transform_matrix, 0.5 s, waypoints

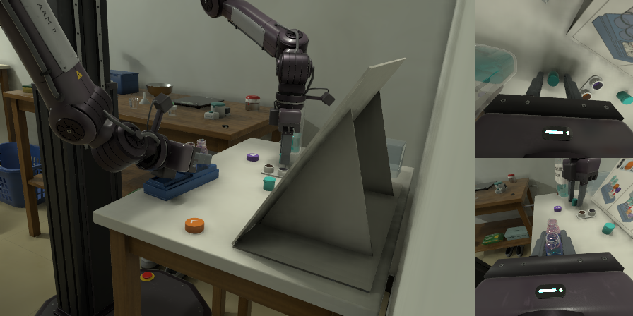R 264 -5 48, 6 95 -31, 100 -7 0, 26. L 367 205 19, 0 0 -100, 44 -90 0, 42. Base. Camera 691 -599 289, -47 83 -31, 86 51 5
right matrix: 0.024 0.998 0.061 0.264 0.310 -0.066 0.948 -0.005 0.950 -0.004 -0.311 0.048; gripper: 0.026
left matrix: 0.899 0.439 -0.003 0.367 0.439 -0.899 0.001 0.205 -0.002 -0.002 -1.000 0.019; gripper: 0.042
base: 0.000 0.000 0.000

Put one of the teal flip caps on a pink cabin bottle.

right matrix: 0.024 0.998 0.062 0.264 0.311 -0.066 0.948 -0.005 0.950 -0.003 -0.311 0.047; gripper: 0.000
left matrix: 0.898 0.440 0.004 0.366 0.440 -0.898 0.004 0.205 0.005 -0.001 -1.000 0.016; gripper: 0.000
